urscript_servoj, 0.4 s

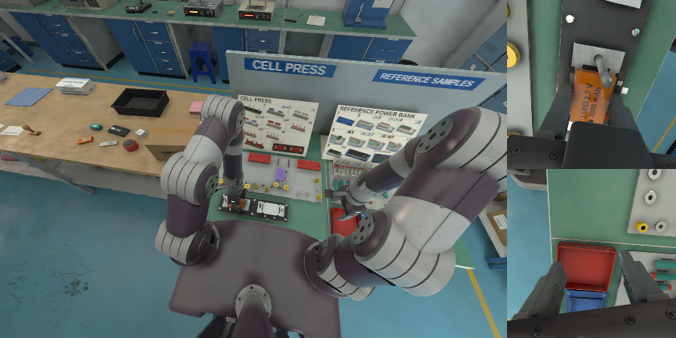R joints 24 6 29 130 0 13 52, 280 -286 991, 1 0 -100, 97 26 0, 67. L joints -12 38 27 124 -5 -5 -73, 285 138 865, -8 1 -100, -100 0 8, 45. Torso joints 779. Base. Camera 10 11 1640, 52 9 -85, 16 -99 0
servoj([0.4129, 0.1126, 0.5119, 2.2738, -0.0077, 0.2353, 0.9028]) # right
rq_move(72) # right
servoj([-0.2127, 0.6701, 0.4731, 2.1670, -0.0919, -0.0943, -1.2705]) # left
rq_move(132) # left
set_torso([0.779])
set_base([0.000, 0.000, 0.0000])

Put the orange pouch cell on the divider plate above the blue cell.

servoj([0.4127, 0.1099, 0.5191, 2.2690, -0.0084, 0.2368, 0.9040]) # right
servoj([-0.2181, 0.6633, 0.5140, 2.1870, -0.0056, -0.2148, -1.3502]) # left
rq_move(143) # left
set_base([0.000, 0.000, 0.0004])
